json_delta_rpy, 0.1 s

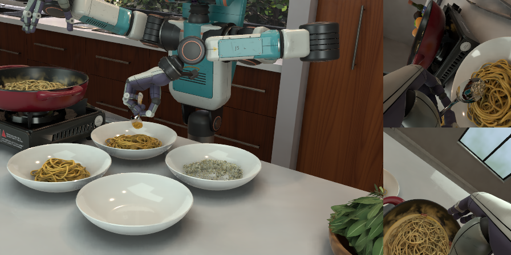R 559 -130 307, 0 0 -100, 99 -17 0, 93, tips 15 -10 122, 21 103 119, 4 105 123, -13 105 119, -28 101 98. L 523 137 113, 42 2 -91, -24 97 -8, 0, tips 18 -32 105, 20 -49 107, 6 -31 89, -8 -32 100, -18 -32 71. Camera 1415 919 490, -78 -53 -32, -58 82 5

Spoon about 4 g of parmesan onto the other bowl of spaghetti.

{"right": {"position": {"x": 0.6, "y": -1.0, "z": 0.0}}, "left": {"position": {"x": -2.0, "y": -0.5, "z": 2.5}, "rotation": {"roll": -0.2, "pitch": -4.7, "yaw": -0.3}}}
